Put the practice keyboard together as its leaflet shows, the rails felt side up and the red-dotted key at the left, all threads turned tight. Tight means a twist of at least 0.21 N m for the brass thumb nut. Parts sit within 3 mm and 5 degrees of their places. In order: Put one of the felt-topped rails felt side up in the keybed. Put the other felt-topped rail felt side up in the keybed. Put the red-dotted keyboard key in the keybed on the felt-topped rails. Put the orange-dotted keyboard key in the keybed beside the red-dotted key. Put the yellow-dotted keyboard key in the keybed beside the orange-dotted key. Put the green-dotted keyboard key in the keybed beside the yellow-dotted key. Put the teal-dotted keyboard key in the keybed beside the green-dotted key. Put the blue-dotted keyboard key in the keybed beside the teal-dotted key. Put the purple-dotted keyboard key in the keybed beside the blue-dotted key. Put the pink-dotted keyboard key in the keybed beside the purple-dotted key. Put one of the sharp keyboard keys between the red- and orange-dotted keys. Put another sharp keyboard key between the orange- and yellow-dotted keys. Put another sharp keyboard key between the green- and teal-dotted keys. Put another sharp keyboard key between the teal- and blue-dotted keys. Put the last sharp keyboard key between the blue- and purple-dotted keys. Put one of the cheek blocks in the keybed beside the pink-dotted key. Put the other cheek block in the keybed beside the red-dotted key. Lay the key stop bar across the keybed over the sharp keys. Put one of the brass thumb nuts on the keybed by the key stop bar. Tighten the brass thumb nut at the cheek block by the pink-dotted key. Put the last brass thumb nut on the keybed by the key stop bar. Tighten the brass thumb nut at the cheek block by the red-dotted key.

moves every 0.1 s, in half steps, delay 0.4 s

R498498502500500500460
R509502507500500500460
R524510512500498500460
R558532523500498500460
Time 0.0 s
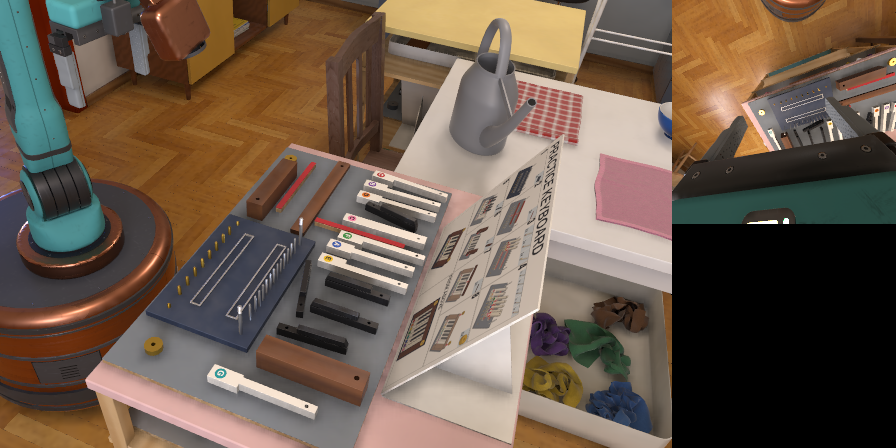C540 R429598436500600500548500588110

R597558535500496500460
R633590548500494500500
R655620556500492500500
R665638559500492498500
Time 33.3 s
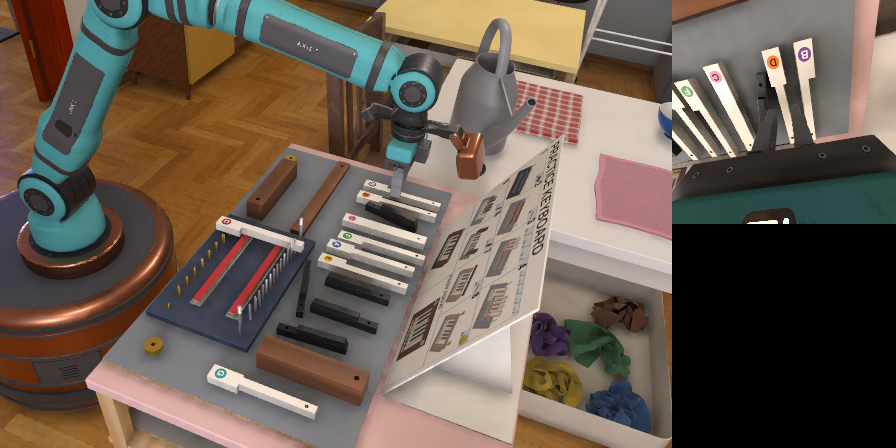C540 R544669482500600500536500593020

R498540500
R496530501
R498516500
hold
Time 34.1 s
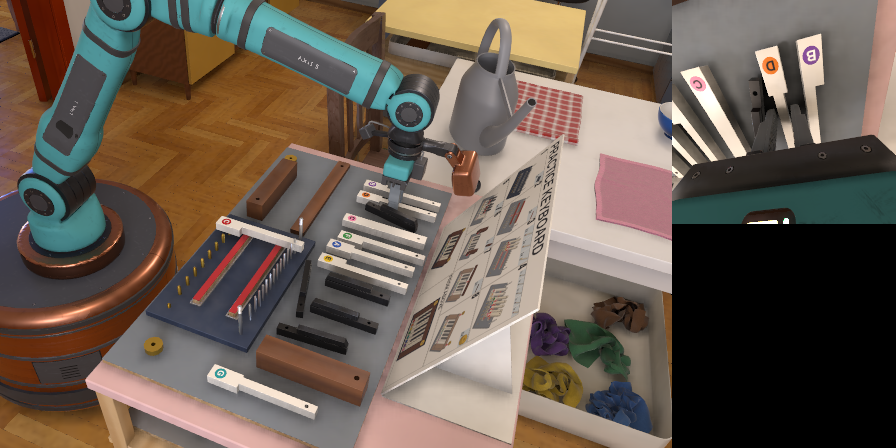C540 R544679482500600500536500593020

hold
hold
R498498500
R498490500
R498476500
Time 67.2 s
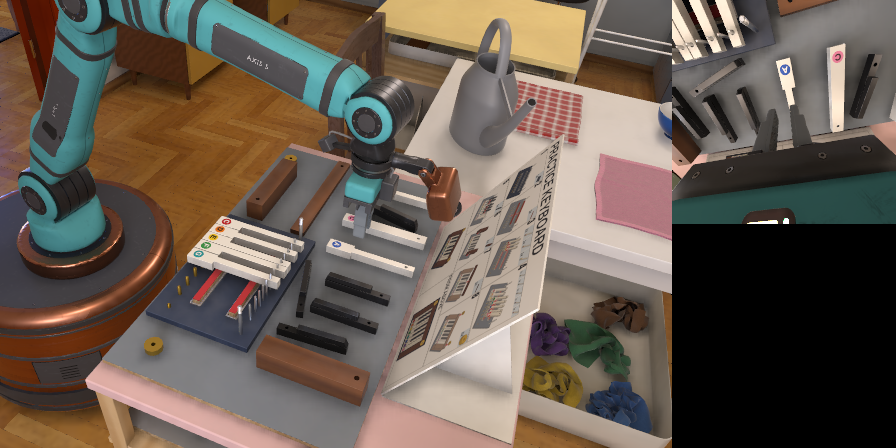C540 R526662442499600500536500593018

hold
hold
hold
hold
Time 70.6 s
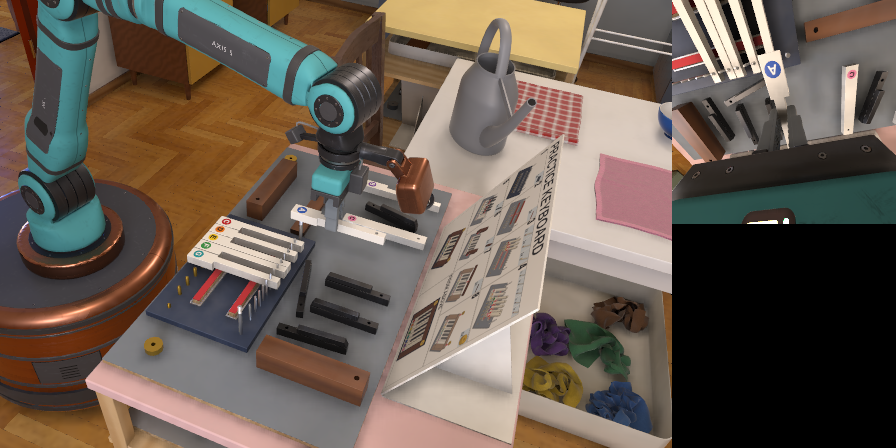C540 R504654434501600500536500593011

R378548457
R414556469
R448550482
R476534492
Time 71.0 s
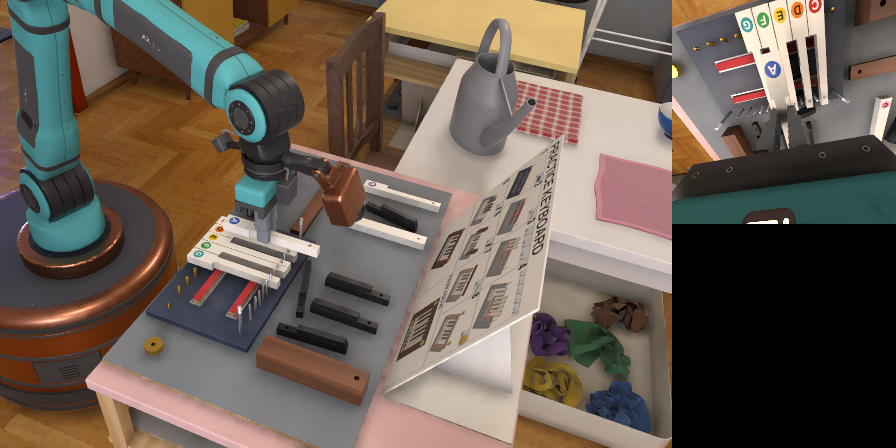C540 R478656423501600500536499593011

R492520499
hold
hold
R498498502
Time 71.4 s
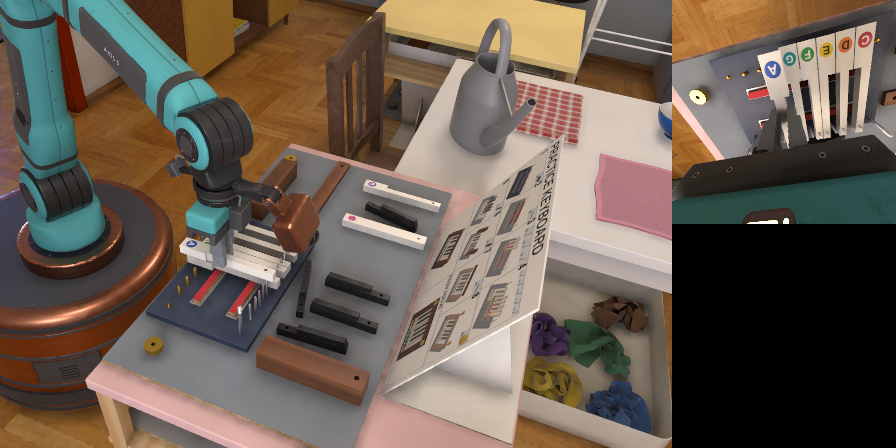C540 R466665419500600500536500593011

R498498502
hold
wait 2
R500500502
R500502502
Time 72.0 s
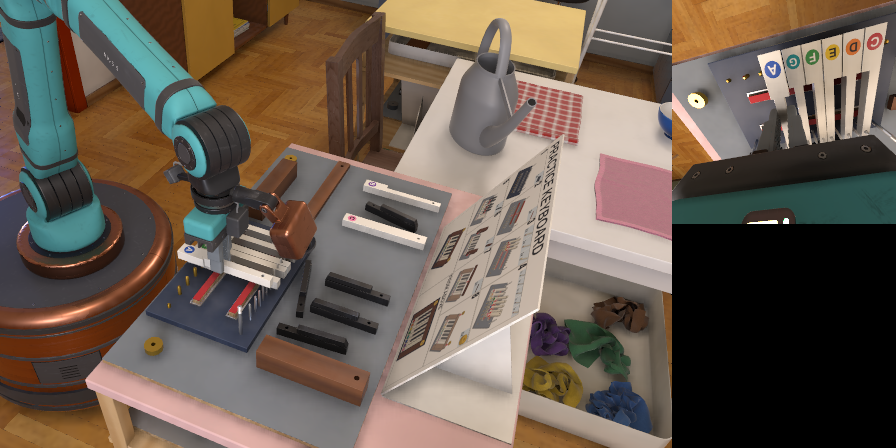C540 R466666419500600500536500593011

R500504502
R498506502
R498508500
R498510500
R500512500
R500512502
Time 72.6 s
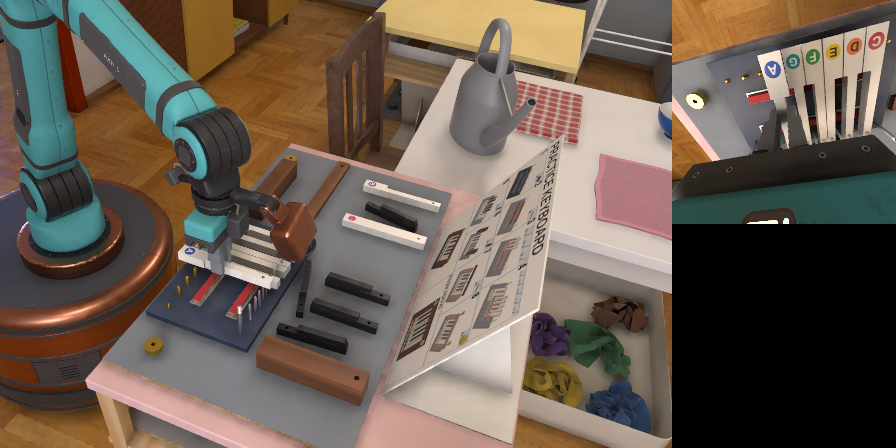C540 R466667419500600500536500593011

R500512502
R499510504
R499510504
R499510504
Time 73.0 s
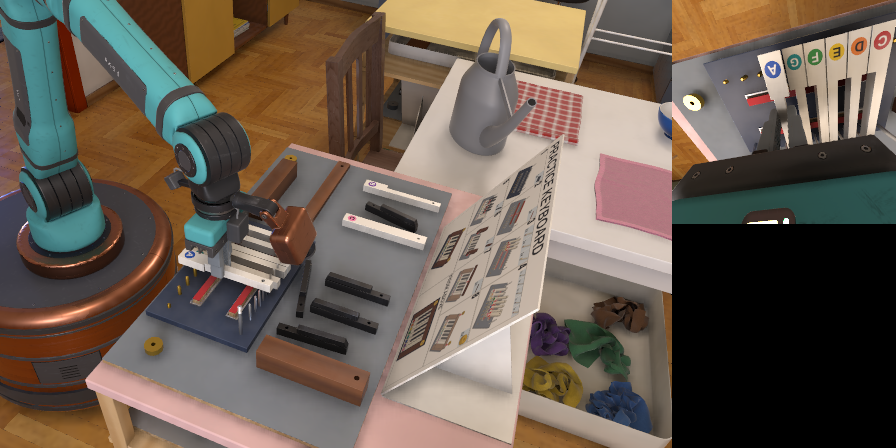C540 R466669419500600500536500593011

R500510502
R500510502
hold
R498502502
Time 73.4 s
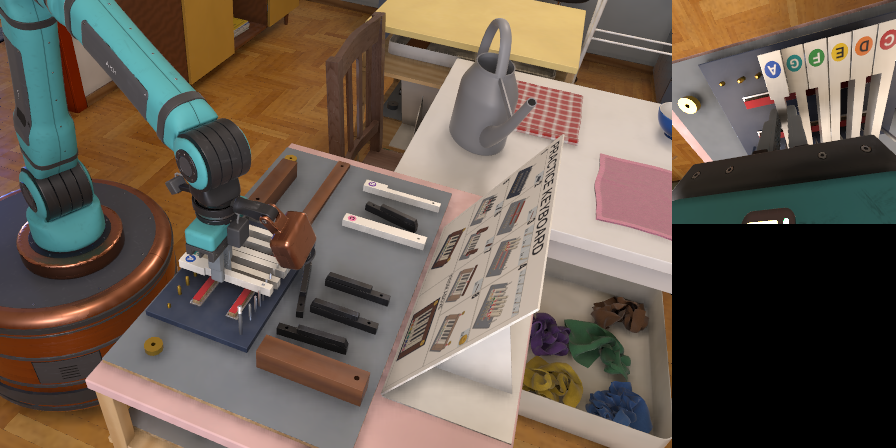C540 R466671419500600500536500593011

hold
hold
hold
R500496502500500500510
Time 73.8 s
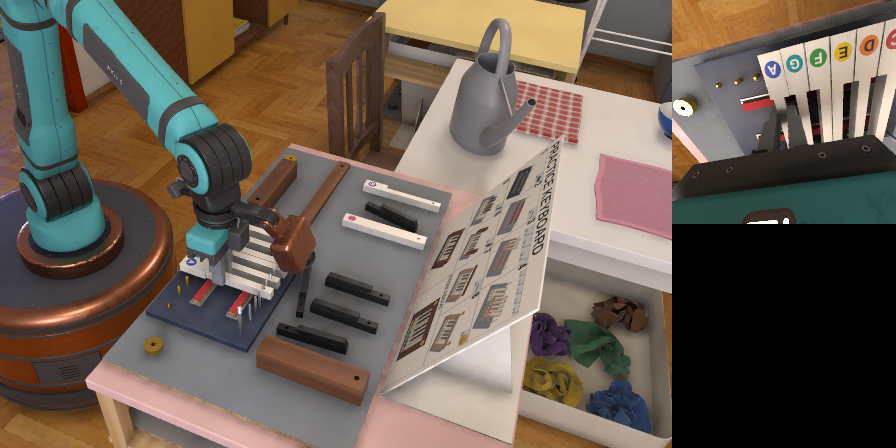C540 R466673419500600500536500593011

R500496502500500500506
hold
hold
hold
R498496502
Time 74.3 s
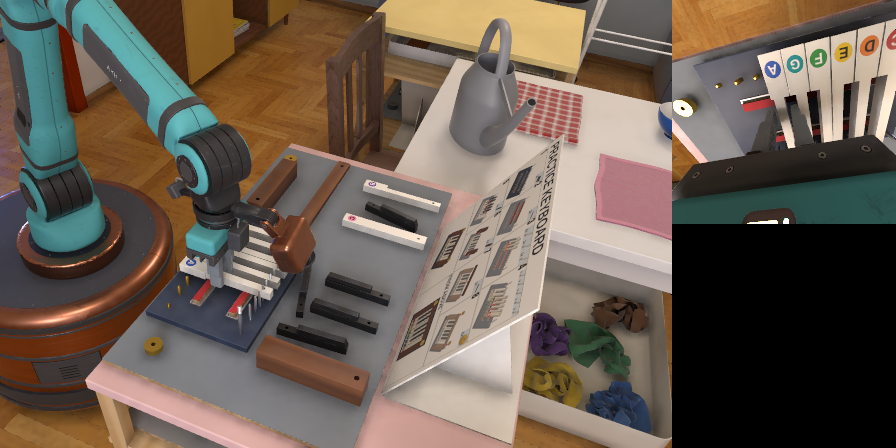C540 R466673419500600500536500593017

R498490502
R498482502
R503458504
R508426509
R524410524
R548422545
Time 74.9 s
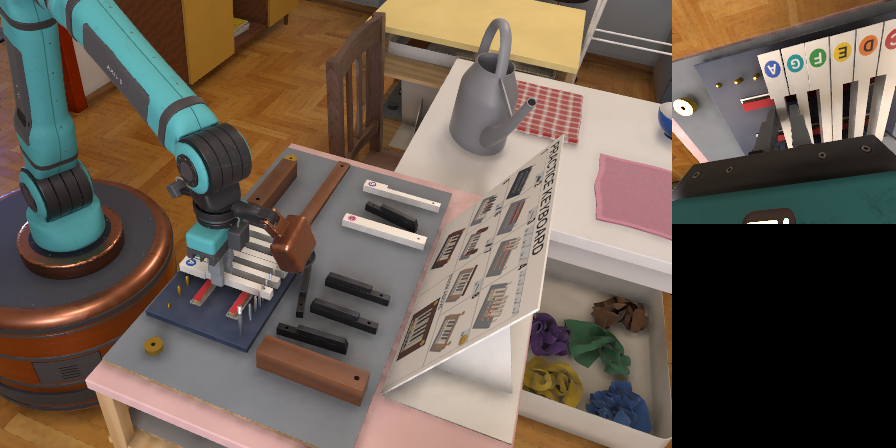C540 R466672419500600500536500593017

R576446571
R604462593
R621470610
R630474619
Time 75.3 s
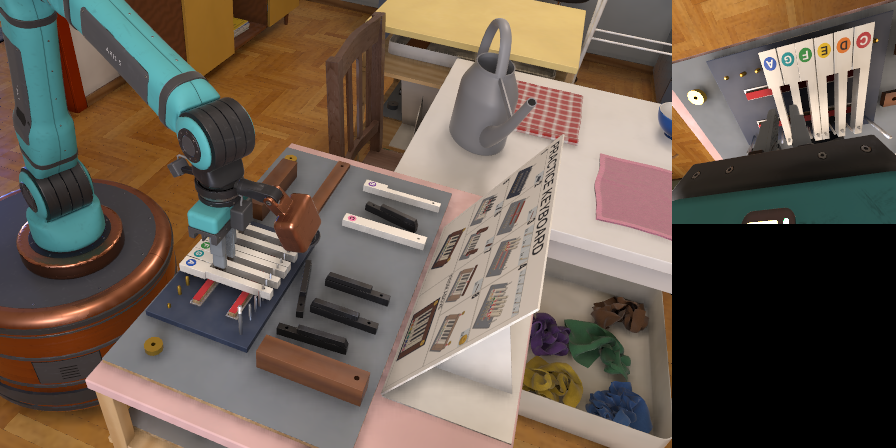C540 R471659423500600500536500593017

R633480621
R635486622
R635492620
R635500622
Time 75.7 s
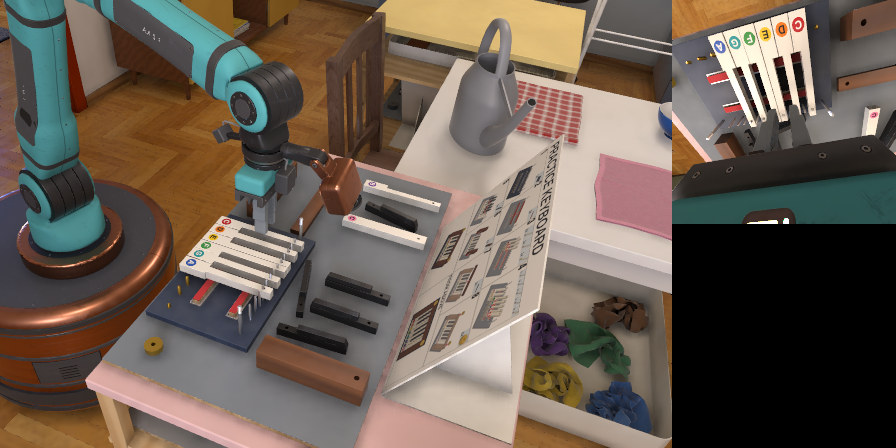C540 R488655438500600500536500593017

R635506620
R635512622
R632518619
R630522617
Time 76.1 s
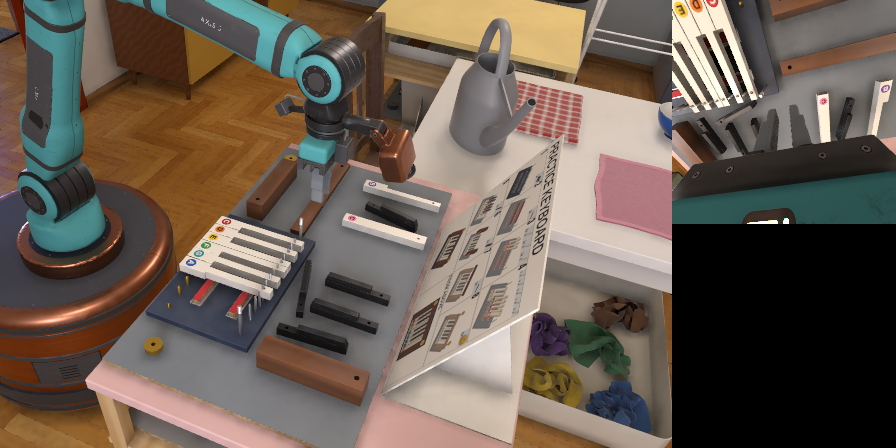C540 R511653458499600500536501593017

R616530605
R595542586
R566546560
R538544534
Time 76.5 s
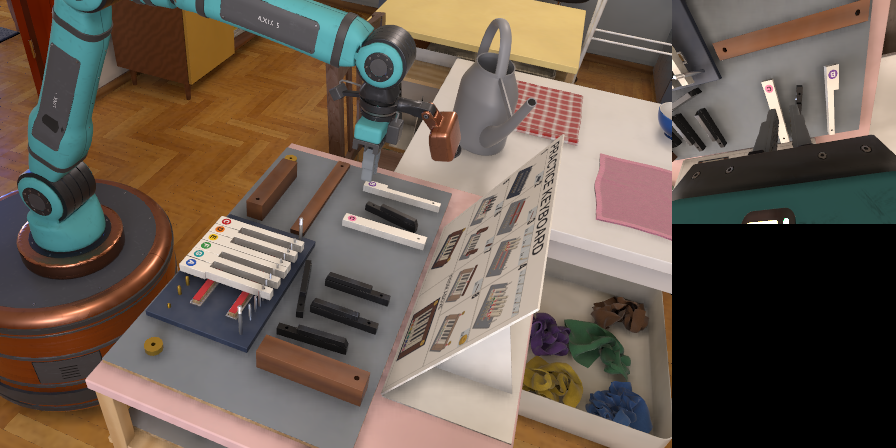C540 R536656480499600500536501593017

R519534515
R505522505
R500512500
hold
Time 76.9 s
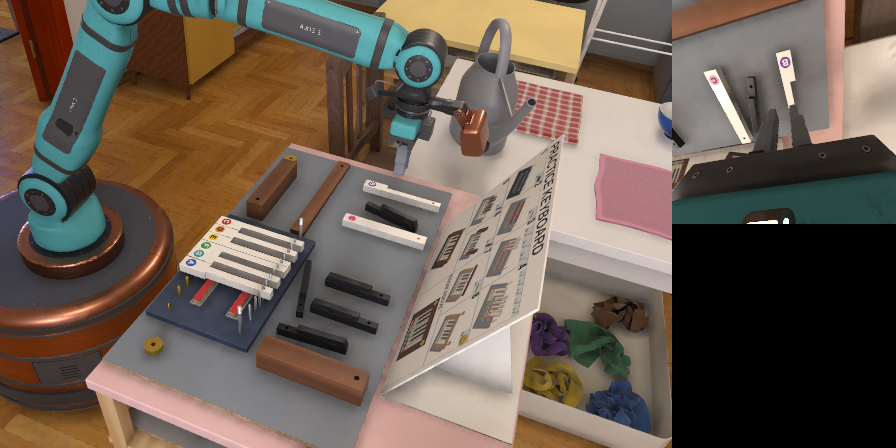C540 R547663490499600500536500593017

hold
hold
hold
hold
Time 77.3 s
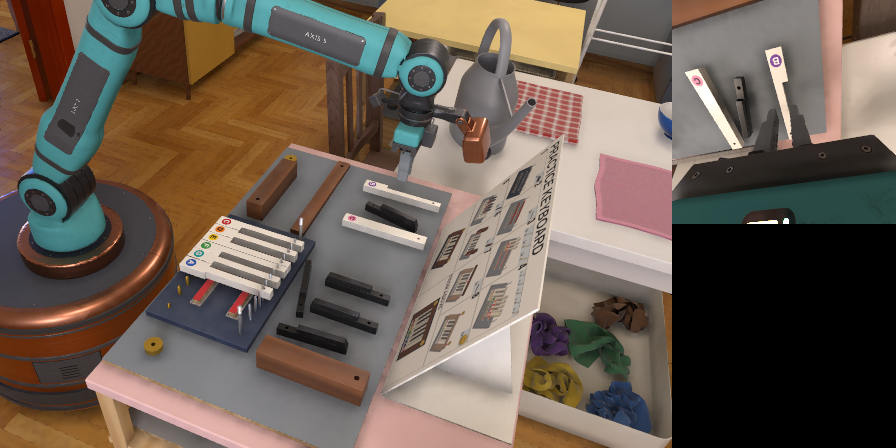C540 R548667491500600500536500593017

hold
R495498497
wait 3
R498496500
hold
R498500500500500500503
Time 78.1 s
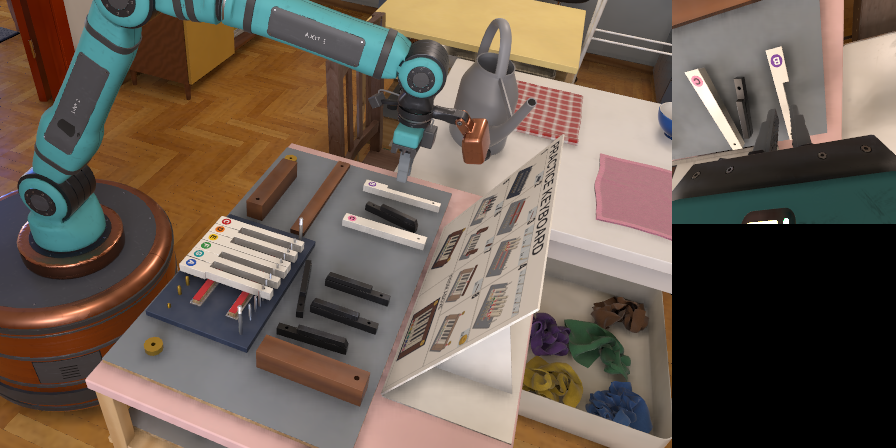C540 R547667490500600500536500593017

R498514498
R498532498
R498544498
R498548498
R496544501
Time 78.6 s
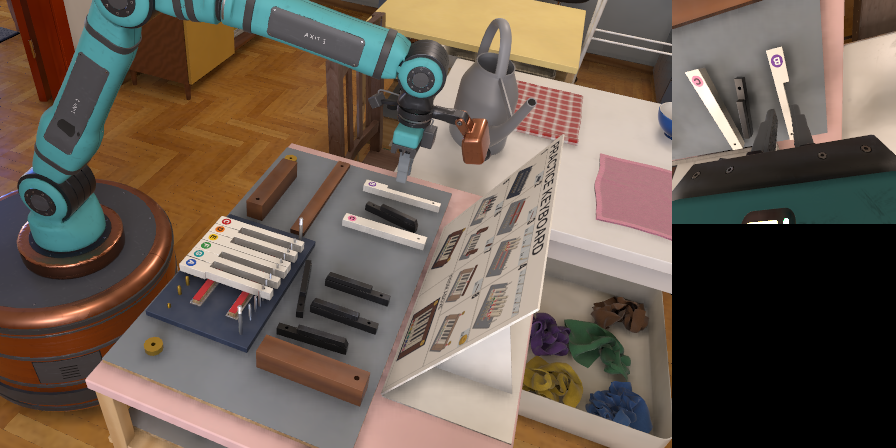C540 R547667490500600500536500593020

R496536501
R498526500
R498518498
hold
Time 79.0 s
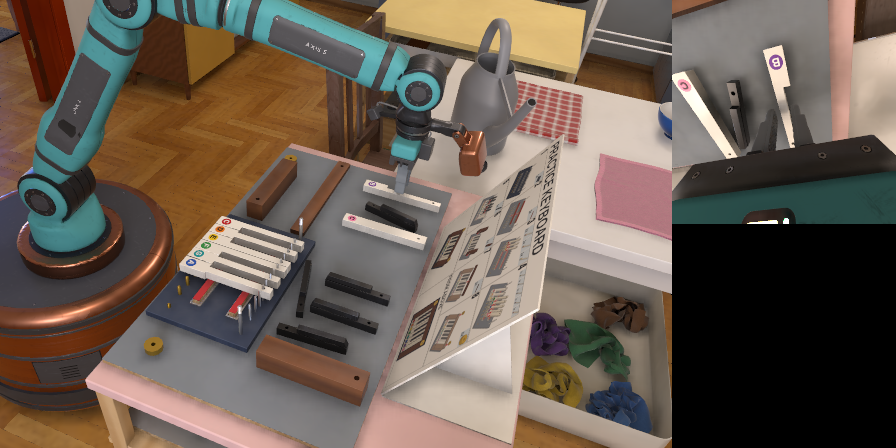C540 R547675490500600500536500593020

R498502498
hold
hold
R498498500500500500480
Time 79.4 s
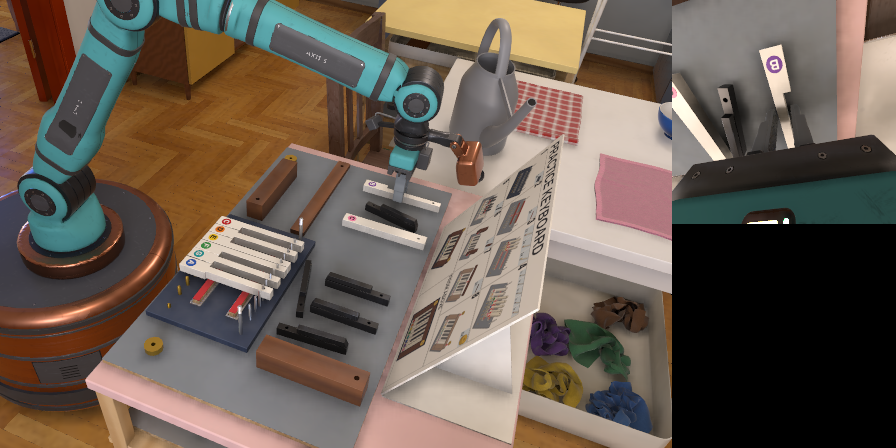C540 R547679490500600500536500593020

hold
hold
hold
R496488499
R493476497
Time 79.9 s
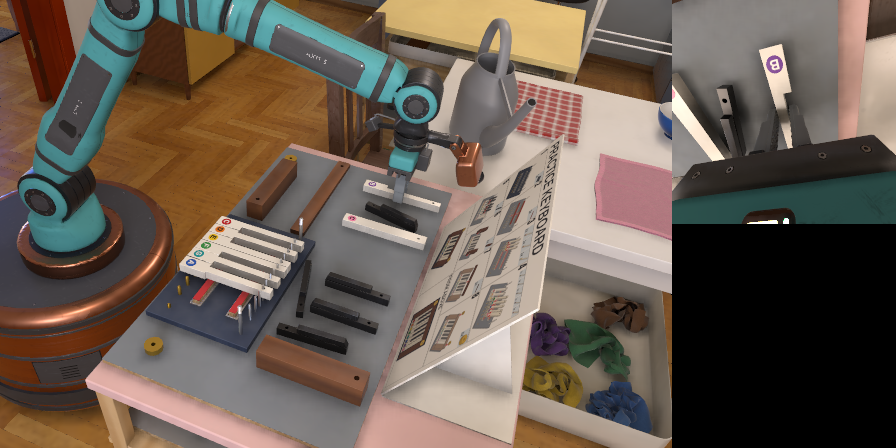C540 R547680490500600500536500593012

R484448486
R469416471
R445388448
R419376426
R398388405
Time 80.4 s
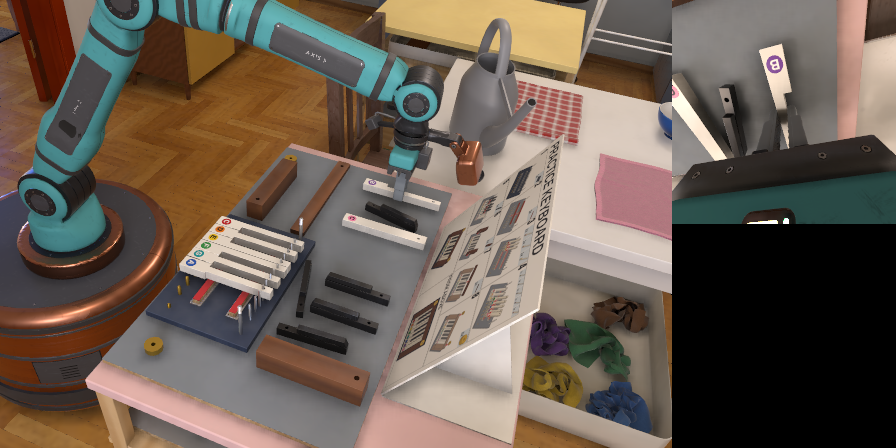C540 R547677490500600500536500593011

R381420389
R372454381
R367476377
R367486375
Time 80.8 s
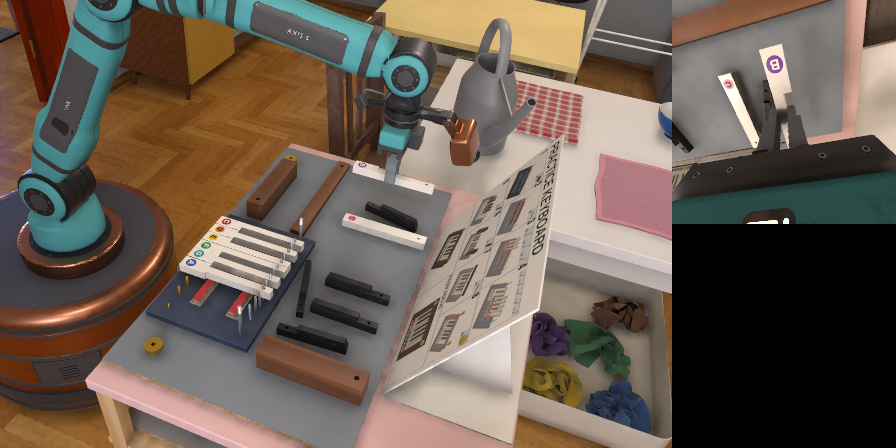C540 R536658479500600500536500593011

R367492375
R367498375
R367504375
R367510375
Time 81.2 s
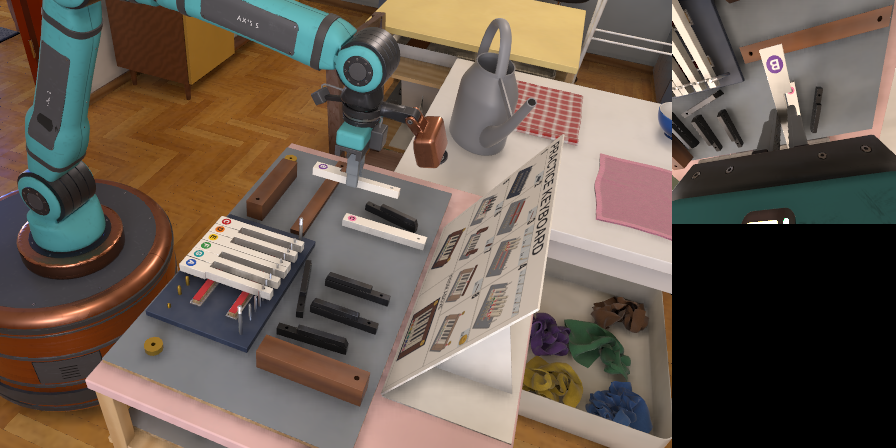C540 R515652459500600501536499593011

R367516375
R370520381
R377522388
R393530404
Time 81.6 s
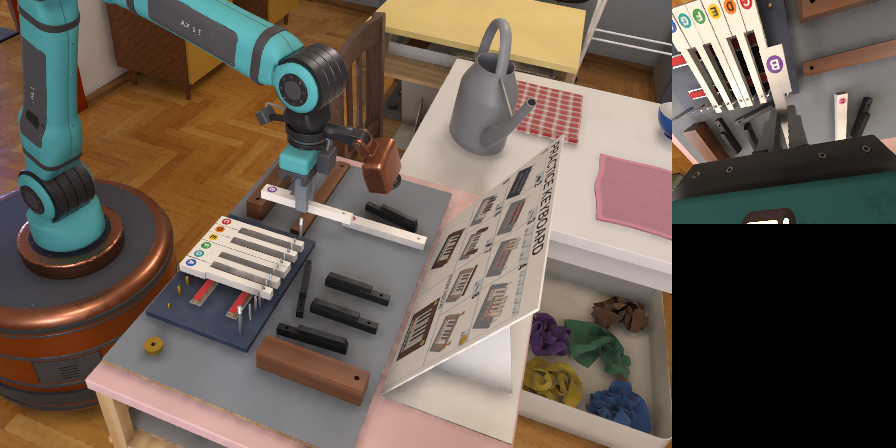C540 R490653436500600501536499593011

R415544422
R441550447
R465548469
R484532486
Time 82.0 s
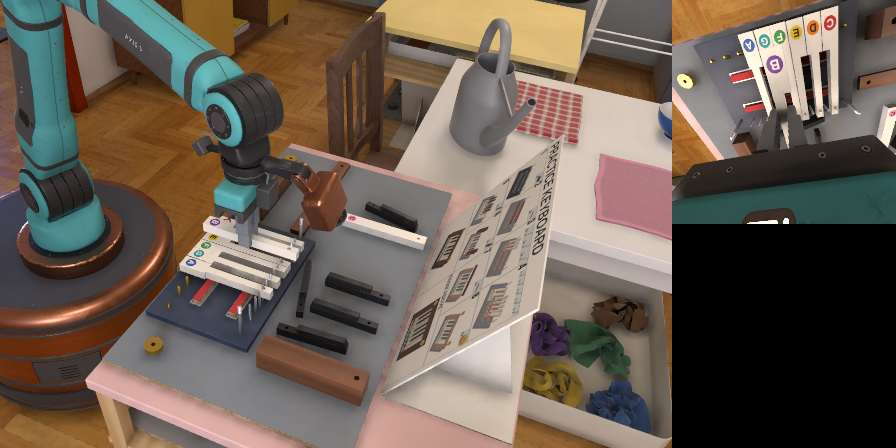C540 R472656420500600501536499593011

R493520497
hold
R500502502
hold
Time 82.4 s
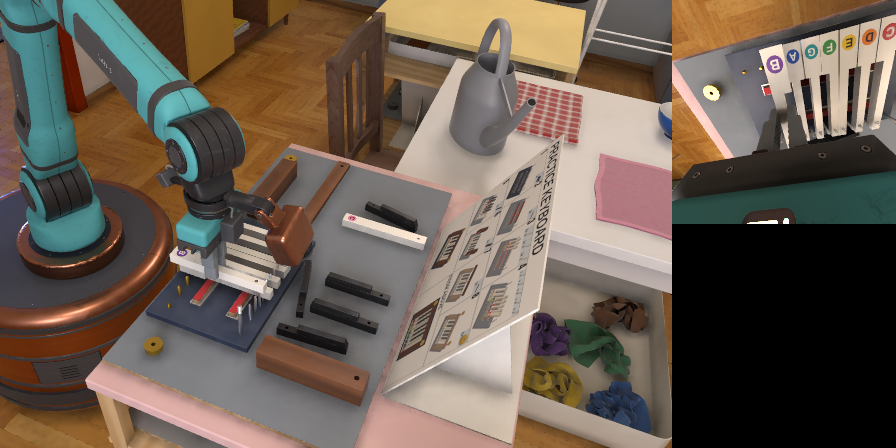C540 R464665412500600500536500593011

hold
hold
hold
R501498506
hold
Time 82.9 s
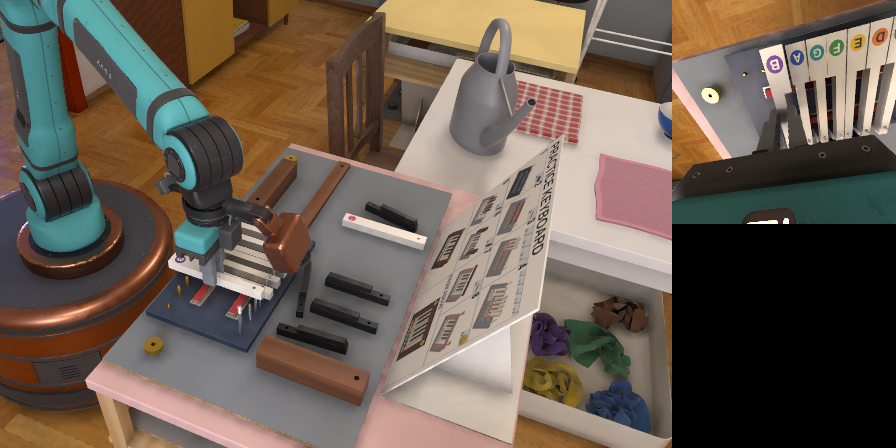C540 R464666412500600500536500593011

hold
hold
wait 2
R500498502
R500502502
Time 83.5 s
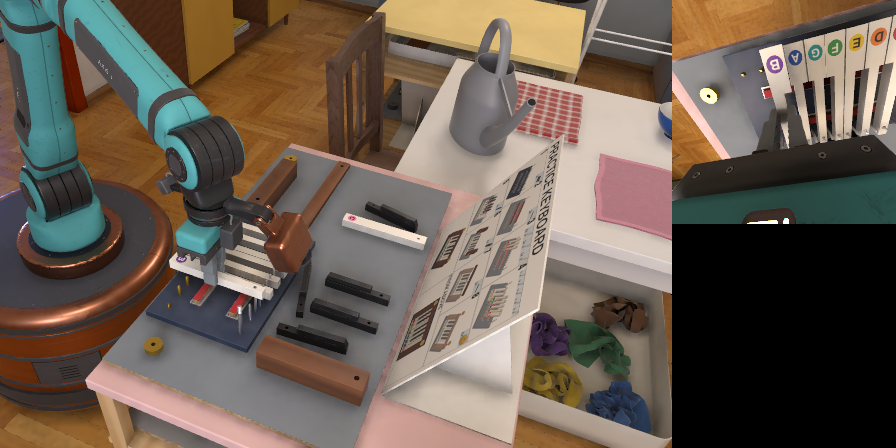C540 R465666413500600500536500593011

R500506502
R500508502
R498510502
R498510502
R498512502
R500510502
R500510502
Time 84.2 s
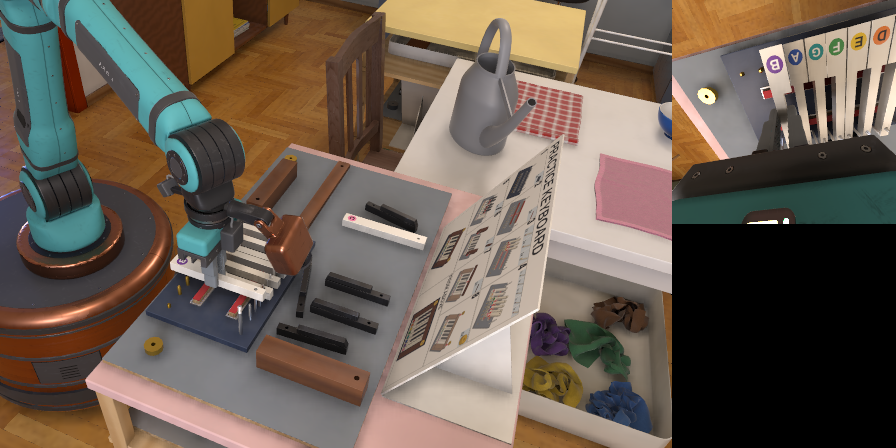C540 R465668413500600500536500593011

R500510502
R498510502
R498510502
R498510502
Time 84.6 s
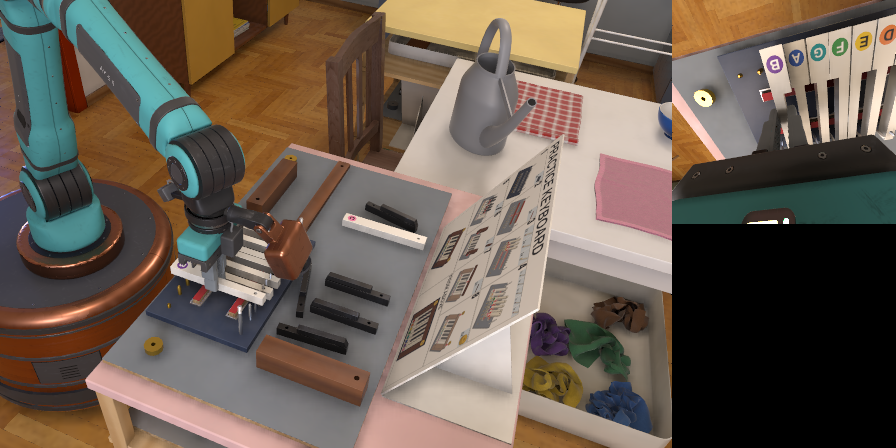C540 R465670413500600500536500593011

R500508502
hold
hold
hold
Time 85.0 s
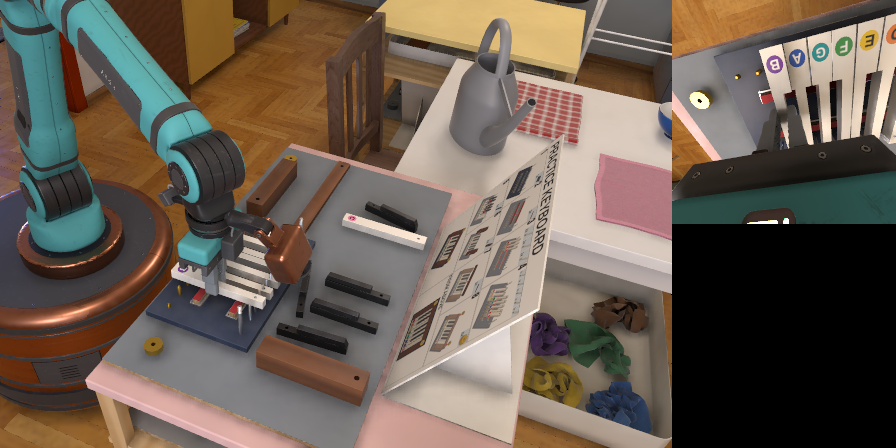C540 R465672413500600500536500593011

R498498502500500498510
R498498502500500498507
hold
hold
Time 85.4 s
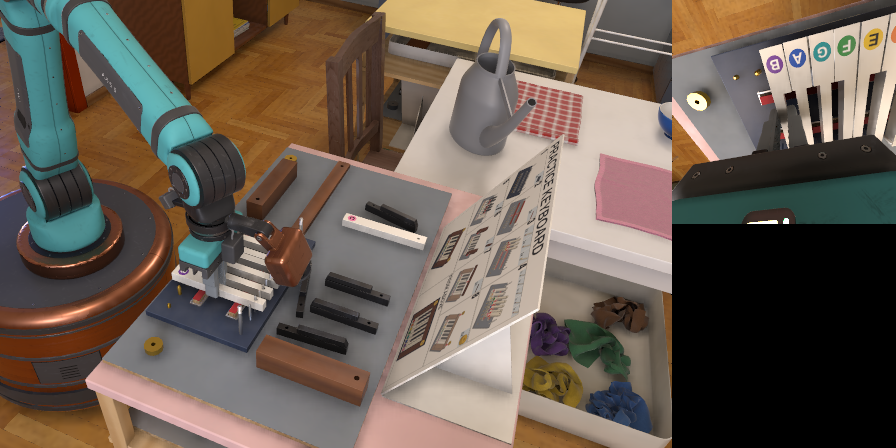C540 R465673412500600500536500593011

R500494502
R500486502
R501474504
R501452506
R506430509
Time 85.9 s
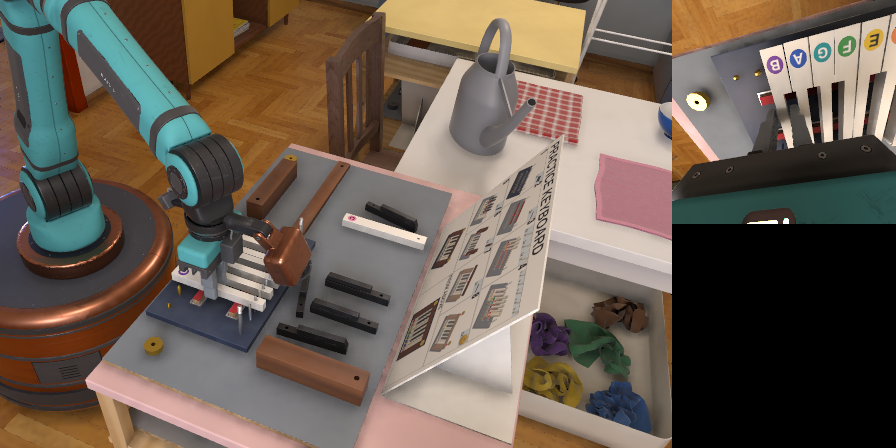C540 R465673412500600500536500593018

R523432519
R546450533
R580466556
R607472576
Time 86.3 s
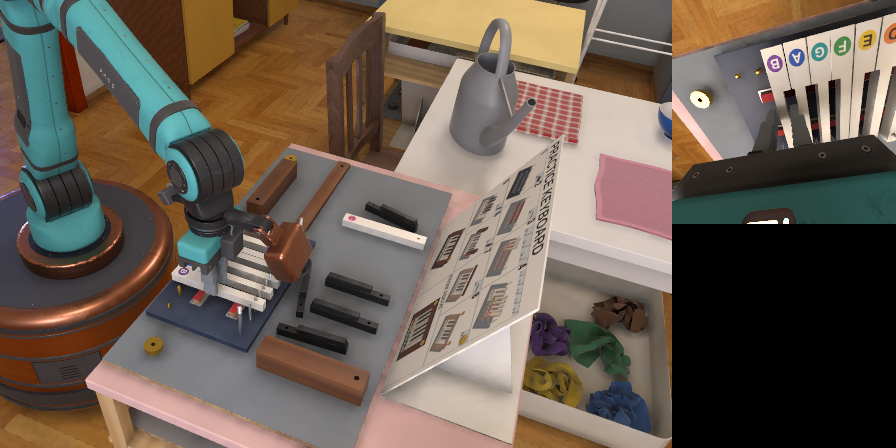C540 R465669413500600500536500593018

R630470593
R641474599500500500500
R646482602
R648490604
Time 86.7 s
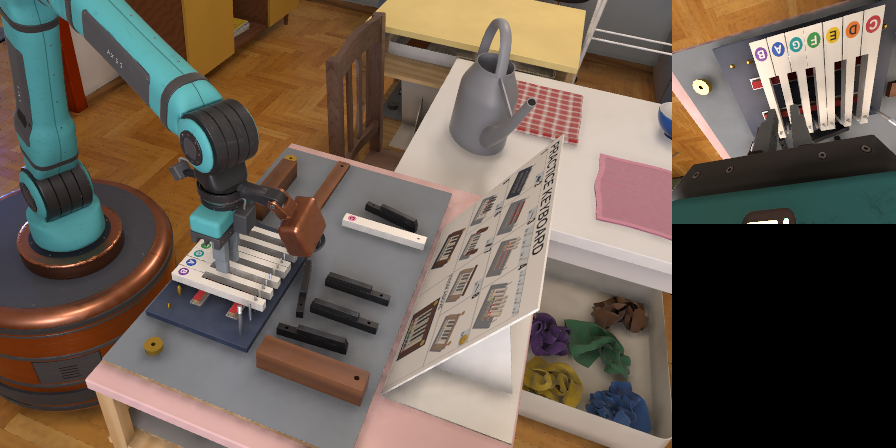C540 R473660418500600500536500593018

R648502604
R648510604
R644520601
R637524596
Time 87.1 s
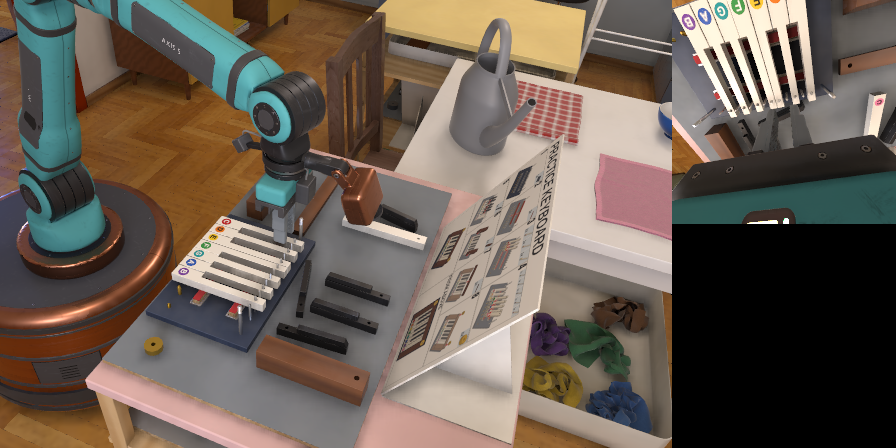C540 R497657434500600500536500593018

R616526583
R591524564
R559526541
R532526523
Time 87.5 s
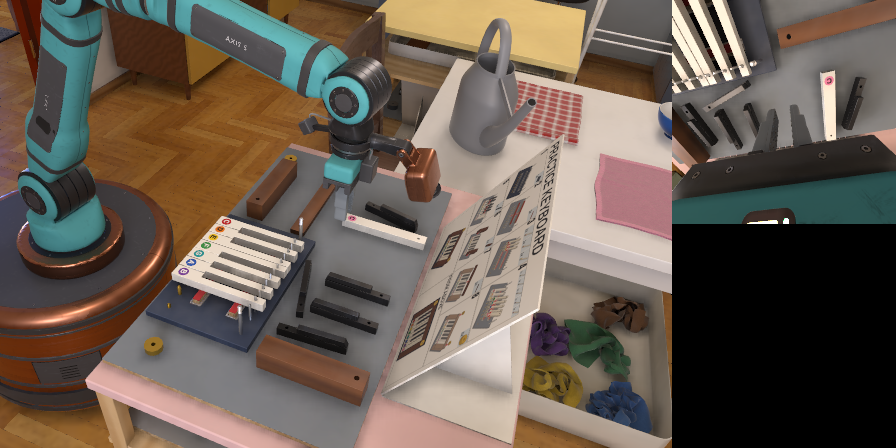C540 R521659451500600500536501593018

R511524508
R503516504
R498508500
hold
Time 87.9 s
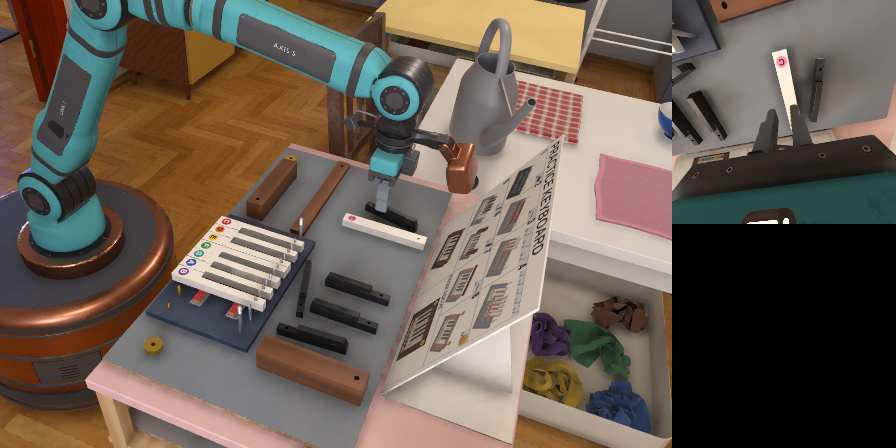C540 R536663461500600500536500593018

hold
R498498500
hold
hold
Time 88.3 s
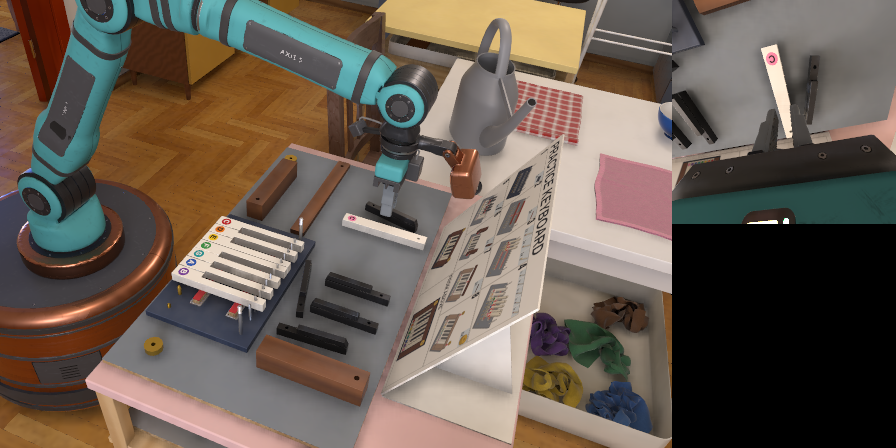C540 R537666462500600500536500593018

hold
hold
R498498498
R497498496
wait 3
R498514500500500500514
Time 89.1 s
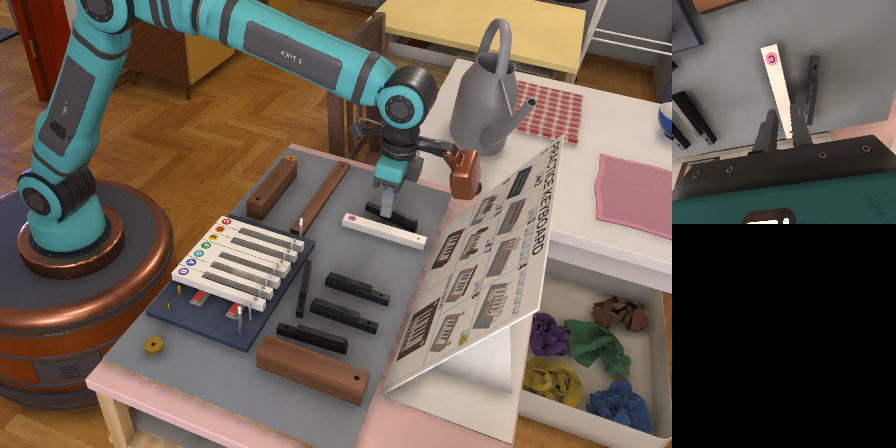C540 R537667462500600500536500593018

R498530500
R498544500
R498546500
R498538500
R498528500
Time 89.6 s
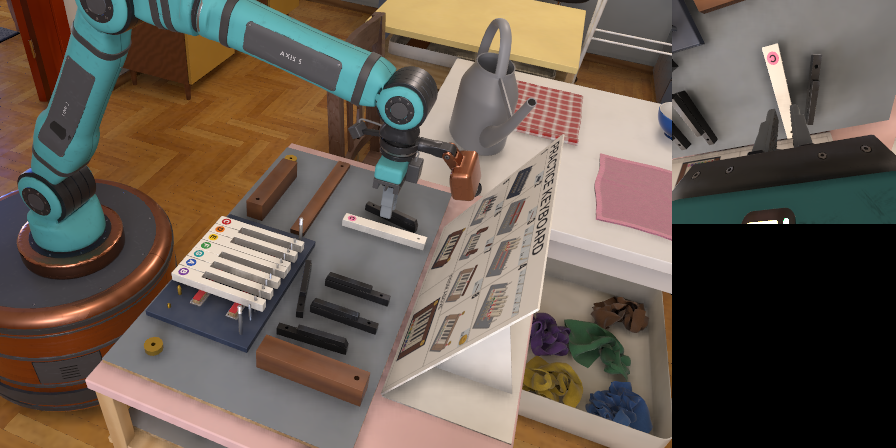C540 R537668462500600500536500593030

R498518500
R498510500
hold
hold
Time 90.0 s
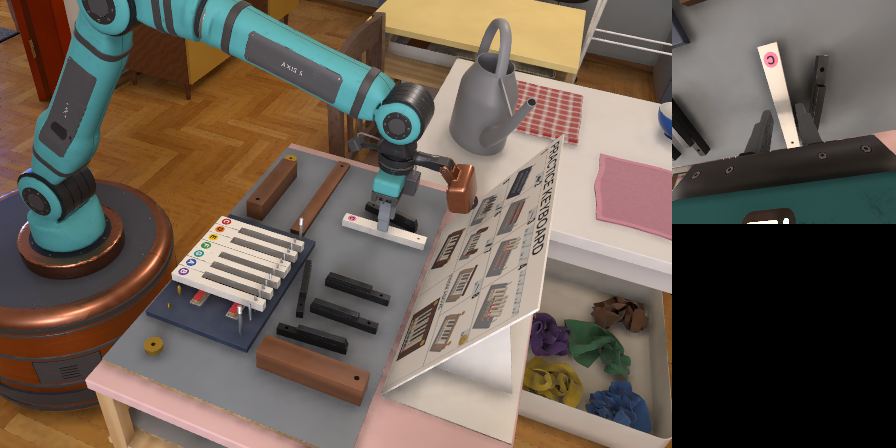C540 R537675462500600500536500593032

hold
R498498500
hold
hold
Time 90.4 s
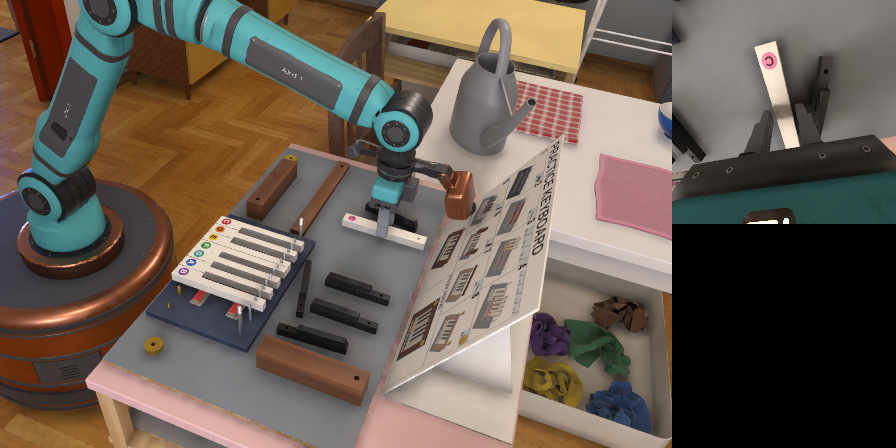C540 R537678462500600500536500593032

R498498500500500500468
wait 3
R498490498
R496476499
R484448490
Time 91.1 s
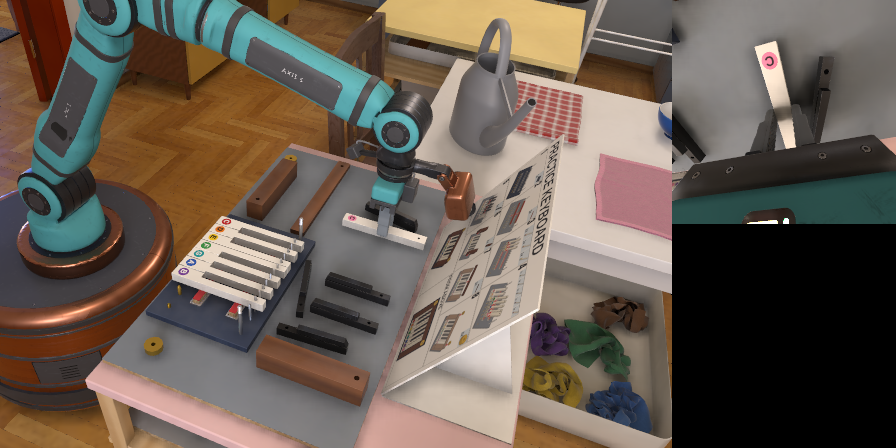C540 R537678462500600500536500593021

R466414477
R434386454
R402368429
R374382409
R360416397
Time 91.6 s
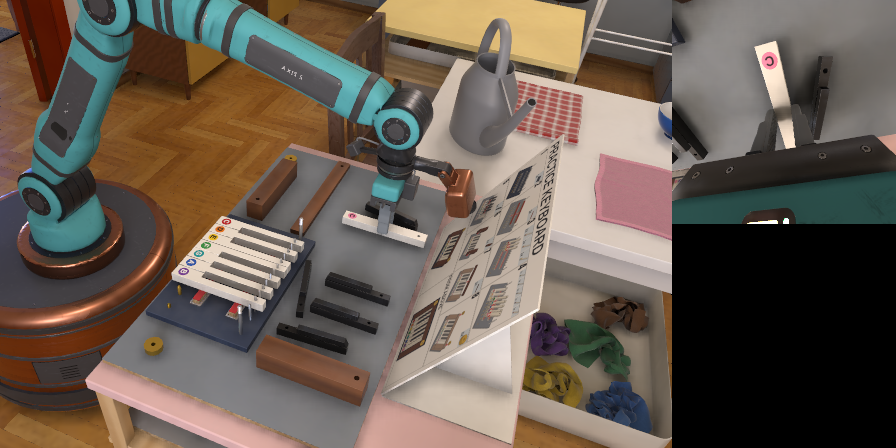C540 R536671460500600500536500593021

R353456394
R353480394
R353494394
R351504394
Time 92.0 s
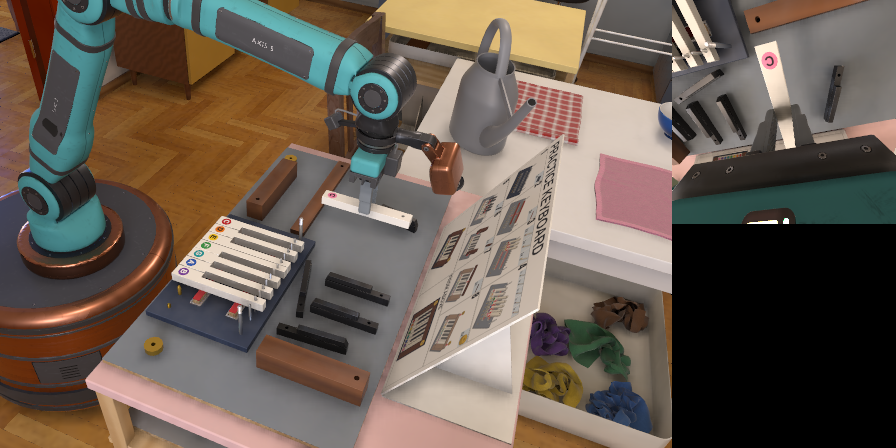C540 R520654449501600500536500593021

R353514394
R353522394
R363536402
R381554416
